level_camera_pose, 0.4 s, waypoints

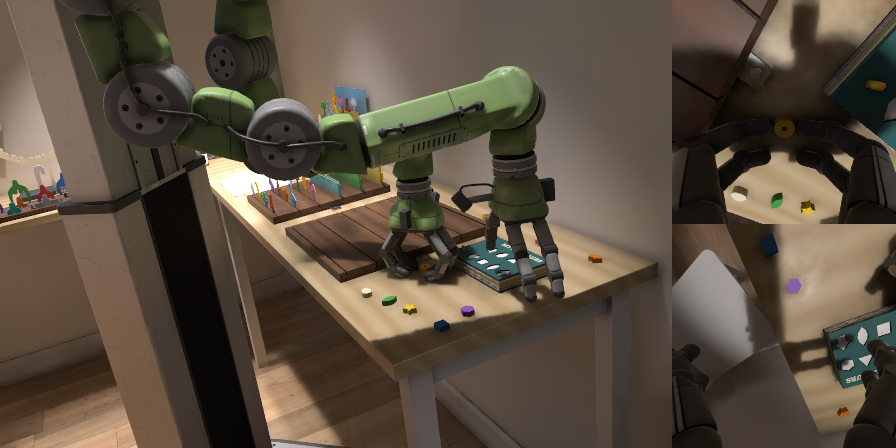R 213 408 817, 0 100 -1, -5 1 100, 126, tips 19 -94 133, 18 93 134, -18 94 134, -18 -94 134. L 79 474 985, -4 100 -7, 85 0 -53, 26, tips 18 21 130, 18 -21 130, -18 -21 131, -18 21 131. Base. Camera 454, -5 34 94, 99 16 0
R553602454500600499495501600126t500500500i500500500m500500500r500500500 L520619496496600493585500447026t500500500i500500500m500500500r500500500 B500500500

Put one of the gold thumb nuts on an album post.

Ri500500499 L520617496496600493585500447017t500495501i500505501m500506500r500494500
